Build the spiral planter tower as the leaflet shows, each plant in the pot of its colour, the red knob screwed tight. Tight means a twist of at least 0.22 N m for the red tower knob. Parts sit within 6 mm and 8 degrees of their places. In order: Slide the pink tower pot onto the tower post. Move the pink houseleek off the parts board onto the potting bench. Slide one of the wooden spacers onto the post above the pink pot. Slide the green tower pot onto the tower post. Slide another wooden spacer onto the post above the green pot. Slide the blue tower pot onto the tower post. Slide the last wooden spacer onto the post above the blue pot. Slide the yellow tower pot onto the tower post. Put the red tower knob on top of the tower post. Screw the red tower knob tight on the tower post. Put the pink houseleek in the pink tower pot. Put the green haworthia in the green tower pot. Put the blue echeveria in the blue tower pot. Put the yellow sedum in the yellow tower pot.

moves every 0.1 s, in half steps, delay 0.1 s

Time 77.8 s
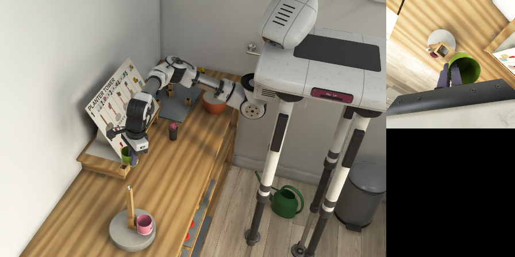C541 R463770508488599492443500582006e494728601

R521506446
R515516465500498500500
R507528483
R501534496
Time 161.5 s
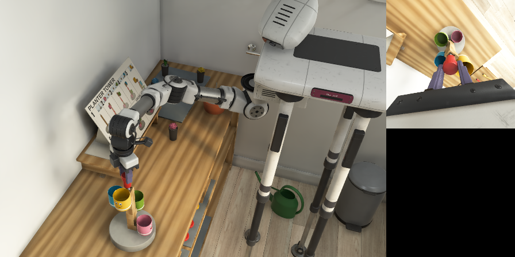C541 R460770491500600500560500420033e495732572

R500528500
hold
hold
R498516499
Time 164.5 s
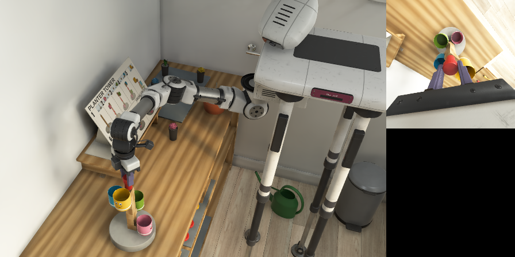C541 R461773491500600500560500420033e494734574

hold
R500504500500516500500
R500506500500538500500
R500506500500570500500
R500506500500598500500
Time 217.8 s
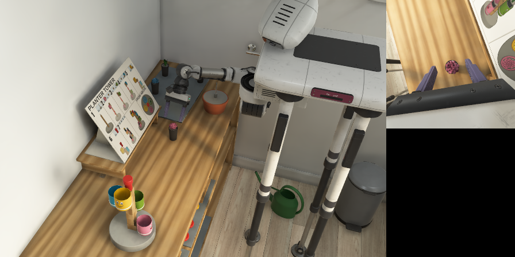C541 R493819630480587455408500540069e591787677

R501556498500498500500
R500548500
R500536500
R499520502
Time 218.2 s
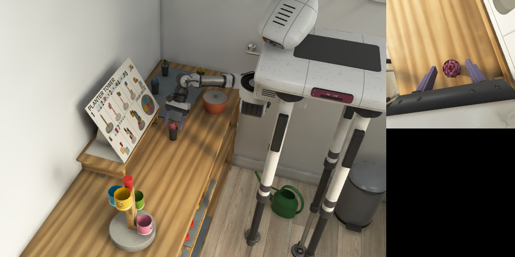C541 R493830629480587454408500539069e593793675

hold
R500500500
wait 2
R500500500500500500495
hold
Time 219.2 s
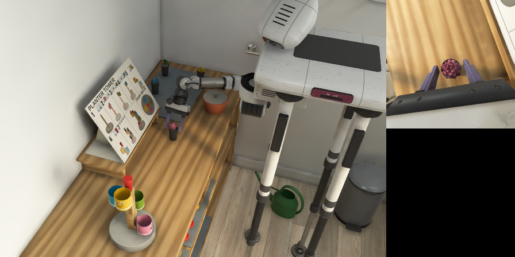C541 R493832629480587454408500539059e593794675

hold
R500500500500500500495
hold
R500500500500500500495
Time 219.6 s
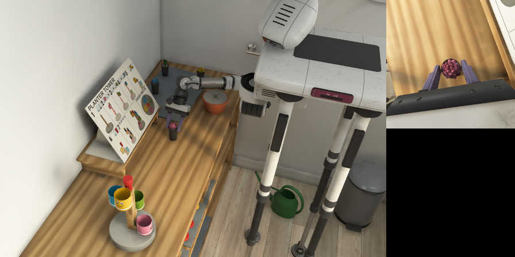C541 R493832629480587454408500539049e593794675

hold
R500500500500500500495
R500496500500500500504
R500474500
R497450495e493486508
R489430482
R479422465498504499500
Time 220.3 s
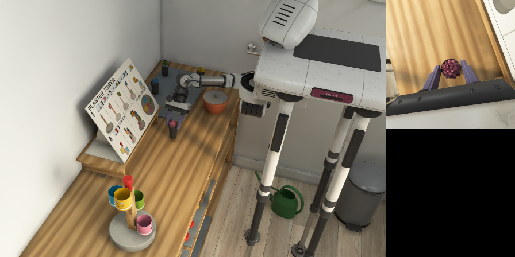C541 R493827629480587454408500540049e592792676

R467422444498512499500
R457430427500520500500
R453438415500528500500
R452446410499534502500
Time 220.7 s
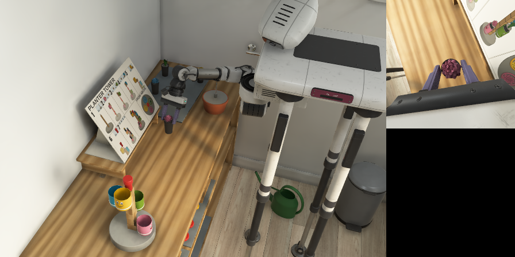C541 R487812618477587456412500547049e581784679

R453456406498536501500
R454462403498536501500
R456470397500538500500e383456486
R460476396500538500500
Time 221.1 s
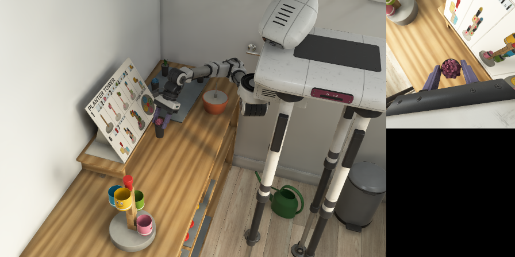C541 R478802598467587463426500567049e562774680

R465484393499538502500
R472492393499538502500
R480500392498538499500
R489504390498536499500
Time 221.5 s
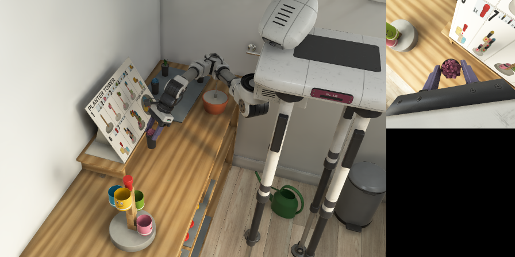C541 R471798576457587474447499585049e535765671

R502510390500536500500
R516512392500538500500
R528510394500538500500
R536508396500538500500
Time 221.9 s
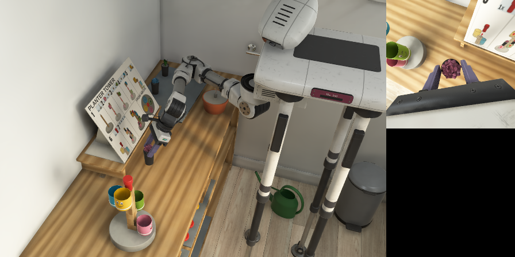C541 R471800553452587486471500596049e510758651

R537504396500536500500
R534500393500536500500e432474350
R530500392500536500500e452436346
R527502391500538500500e471422345
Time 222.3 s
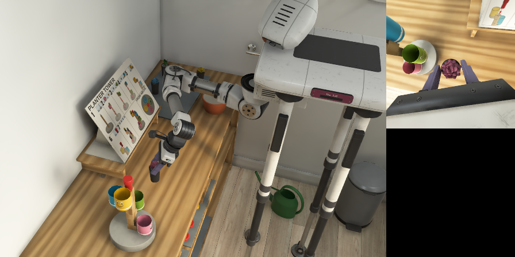C541 R479801531450587499497500600049e493753621

R520502391498538499500e489430348
R518506391498536499500e498466353
R515512394500534500500e508484356
R515518402500532500500e517490367
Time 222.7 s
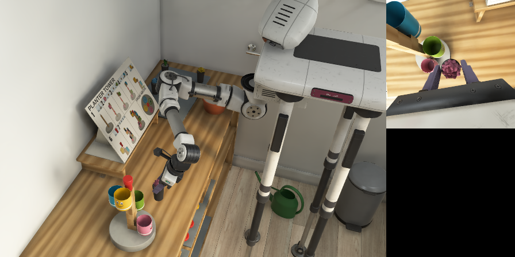C541 R484802508452587512524500597049e490741589

R511514422498526501500e519498397
R508510446498518501500e514508433
R504506474500510500500
R501502490
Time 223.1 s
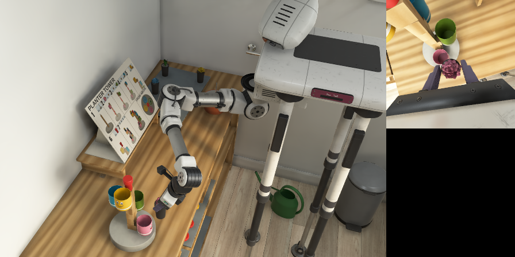C541 R487805492455586521543500590049e494740567

hold
hold
hold
R480500498
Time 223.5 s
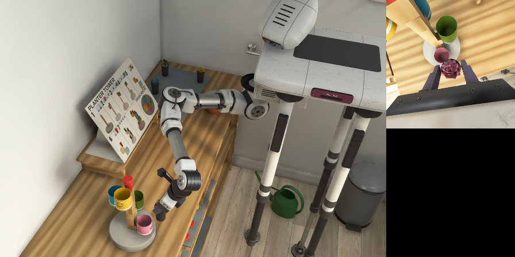C541 R487805490455586522544500590049e494741565

R459502496
R441504495
R435506495
R447518495
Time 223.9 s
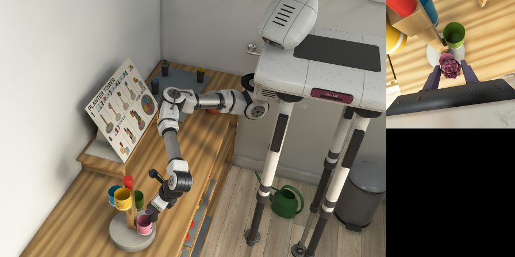C541 R479806489455587523544499590049e494741565

R466534496
R484546497
R494552500
R502550501
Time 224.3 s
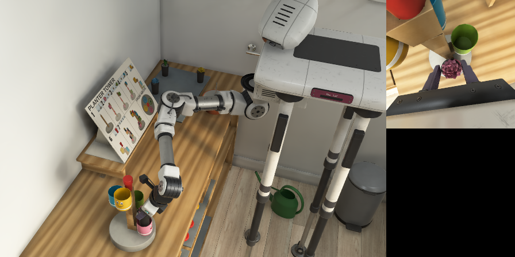C541 R472813488455587523544500590049e494745565

R502544501
R500534500
R500528500
R500516500
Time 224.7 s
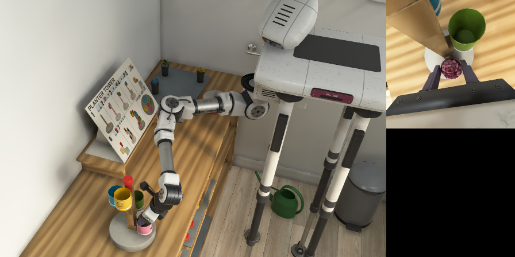C541 R472822488455587522544500590049e493750564

hold
hold
R500506500498500499520
hold
hold
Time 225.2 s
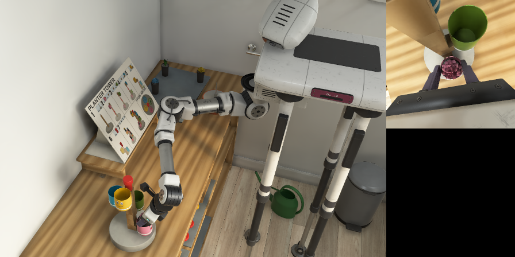C541 R472822488455586522544500590049e493751564

hold
R500502500500500500500
hold
R505486497
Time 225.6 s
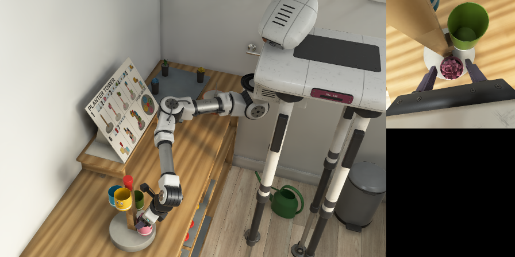C541 R472823488455587522544500590069e493751564

R512466493
R522448490
R528436490
R531430507500502500500
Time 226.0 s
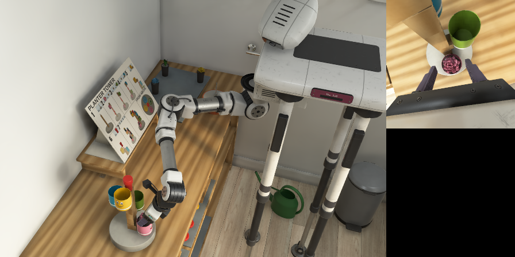C541 R475816487455587522544500590069e494748563

R531428536502504501500
R528432565502506501500
R525436583502506501500
R520440594501506502500
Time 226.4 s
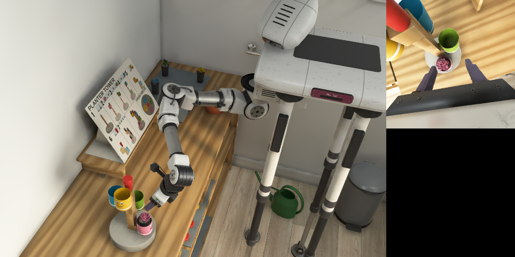C541 R481801496455586523547500589069e494739569

R516442599501508502500
R513446602502508501500
R509448603502508501500
R504452606504508501500
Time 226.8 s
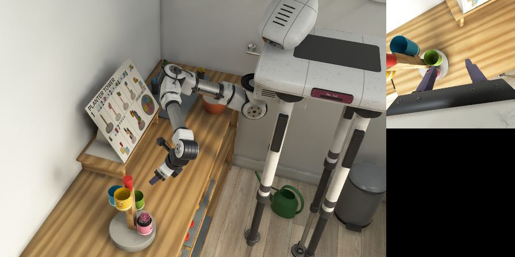C541 R484789516454585526550501586069e493730588

R499454608504508501500
R496458610502506501500
R492460608502506501500e533484606
R490464610502508501500e538492603
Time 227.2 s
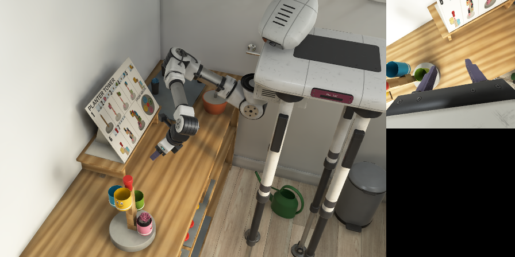C541 R483780539455584529554501584069e498723609

R488466609502508501500e544494603
R487468611503508503500e551496601
R487470611503508503500
R487474611
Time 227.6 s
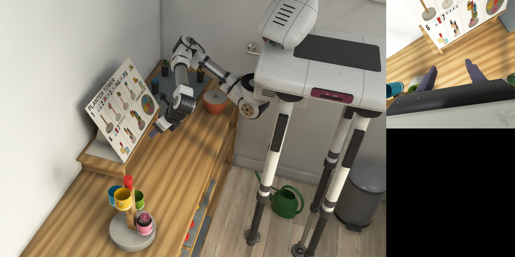C541 R480773562455583532559501581069e507722631

R487478611502506501500
R489482612501508502500
R491484612503508503500e574522581
R491486614504506501500
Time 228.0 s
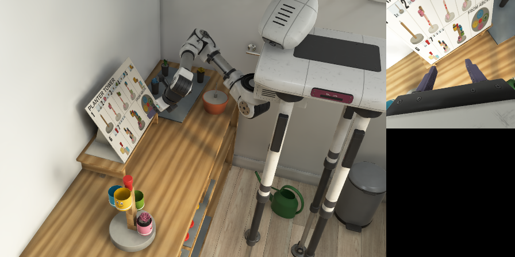C541 R477768585455583535562501578069e521724651

R493490615502506501500e591508565
R493492615501508502500e604492556
R497496614503508503500
R497500614503506503500
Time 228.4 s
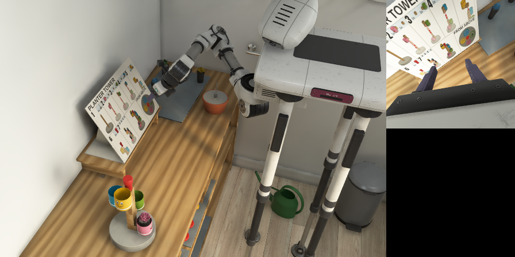C541 R475766609456582538566500575069e539726666

R497502614501506502500
R499504615502508501500
R503506614504508501500
R503510614503506503500
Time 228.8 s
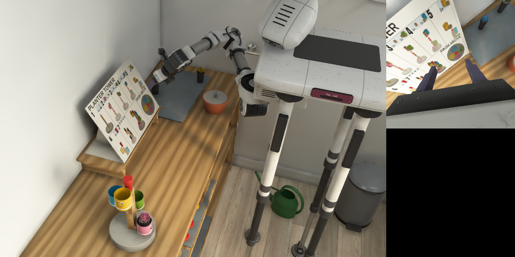C541 R474767633457581541570500572069e557732675

R503512614501506502500
R503514614501506502500
R504516612504508501500
R506520612504508501500
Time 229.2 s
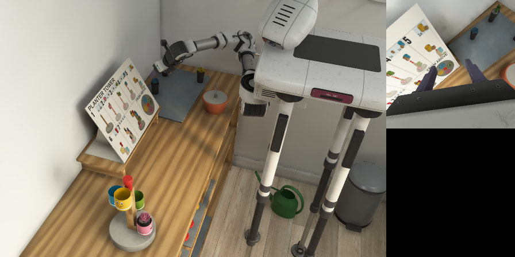C541 R474770657458580544573500569069e572739680

R506522611501506502500
R506524611501506502500
R508524611503506503500
R506526611504506501500
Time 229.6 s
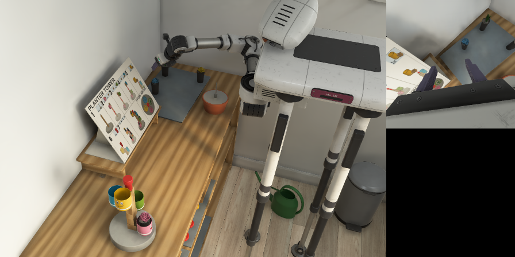C541 R475774680459579547576500565069e582745681

R506530611502508501500
R507532609501508502500
R507532609503506503500
R508534607504504501500
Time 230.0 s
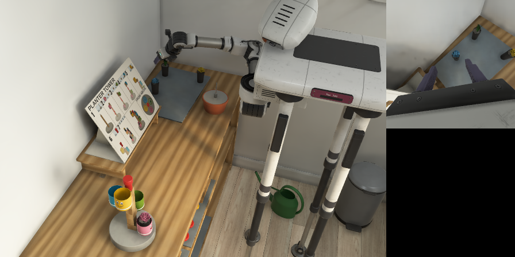C541 R476780703461578550579500561069e587751682

R506536606502504501500
R504540606
R504540606
R502542603
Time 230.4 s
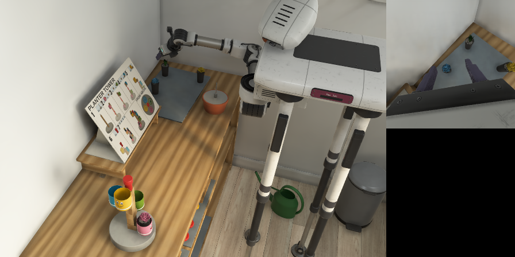C541 R476788726462577551580500560069e588757682

R500546602
R499548602
R497550599
R494550596
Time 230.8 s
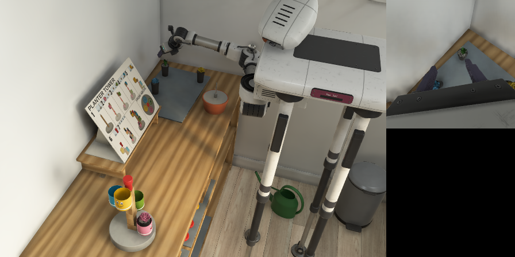C541 R476798748462577551580500560069e583762682

R491552591
R491546577
R492536556502500501500
R492520535
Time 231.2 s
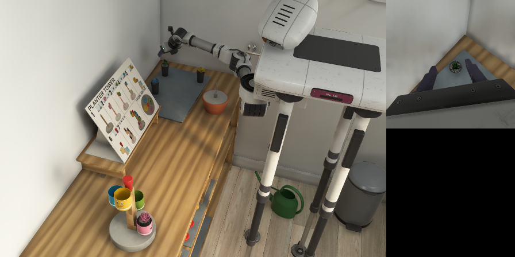C541 R475809766462577551580500560069e572767682

R493508515
hold
hold
hold
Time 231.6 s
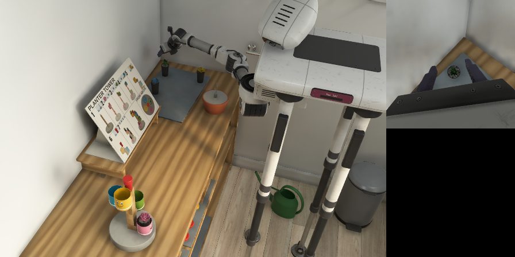C541 R474810769462577551580500560069e568768682

hold
R497516497
R497536497
R497550497
R498552499
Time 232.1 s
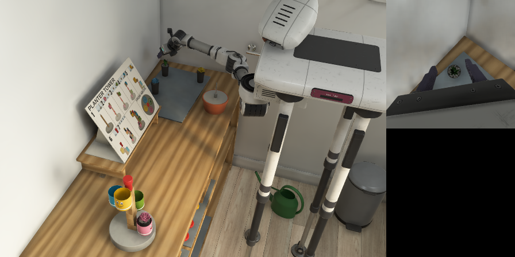C541 R474814768462577551580500560069e567770681

R499556498
R500554500
R500546500
R500534500
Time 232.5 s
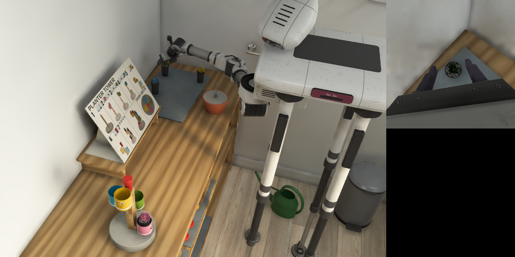C541 R474825768462577551580500560069e566776681

R500520500
hold
hold
hold
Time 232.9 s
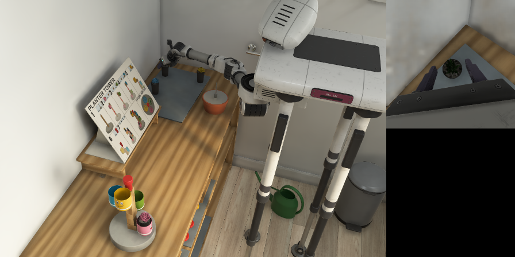C541 R473830768462577552580500560069e566778680

hold
hold
hold
R502500501
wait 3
R500500500500500500495
hold
R500500500500500500495
hold
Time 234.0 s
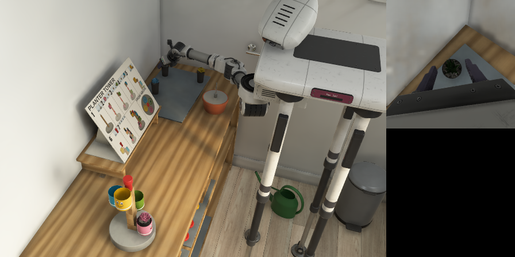C541 R474830768462577552580500560069e566778680

R500500500500500500495
hold
R500500500500500500495
hold
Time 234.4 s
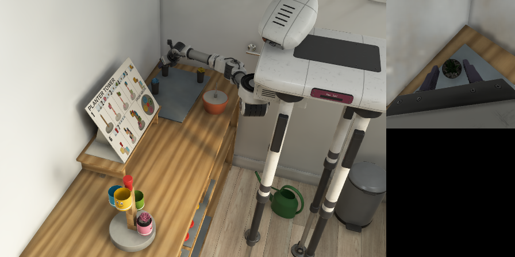C541 R474830768462577552580500560059e566778680

R500500500500500500495
hold
R500500500500500500495
hold
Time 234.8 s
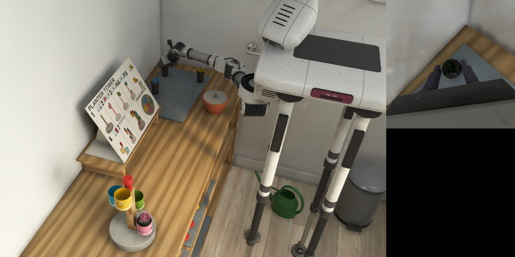C541 R474830768462577552580500560049e566778680

R500500500500500500495
hold
R500500500500500500495
R500500500500500500504
R501486498
R501462498
R501436490
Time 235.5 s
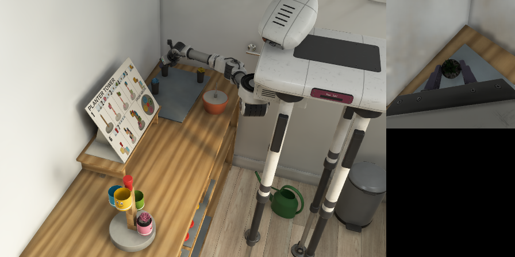C541 R474829768462577551580500560044e566778680

R500422473
R497416449
R497420428500498500500
R497430411500490500500
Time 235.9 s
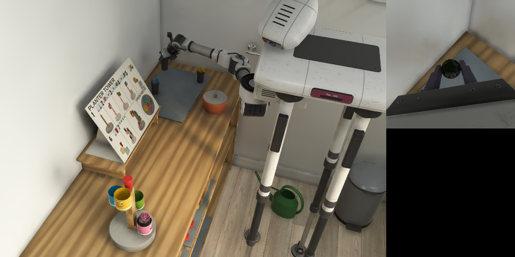C541 R474814763462576552580500560044e572771682

R496438401498478499500
R497446393498470499500
R496452388498464499500
R497460386498462499500
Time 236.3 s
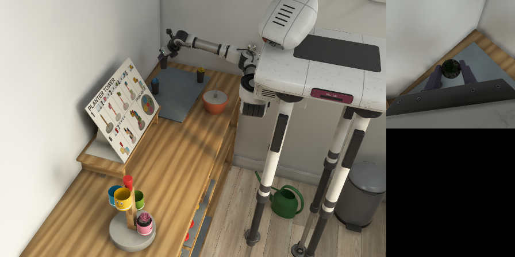C541 R474801743455576547572500569044e584765682

R499464385498460499500
R502468382499460502500
R505472380499460502500
R507474381498460499500
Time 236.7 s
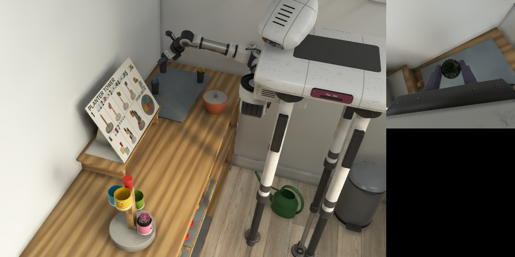C541 R474793719444576533550500586044e595764681

R507476379498460499500
R510476378498460499500
R512478378498460499500
R510480378500460500500
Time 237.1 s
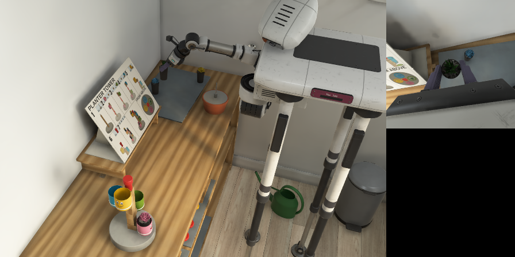C541 R477788694438576516525500597044e602764679

R510480378500460500500
R508482377498460499500
R505482378498460499500
R501484377498460501500
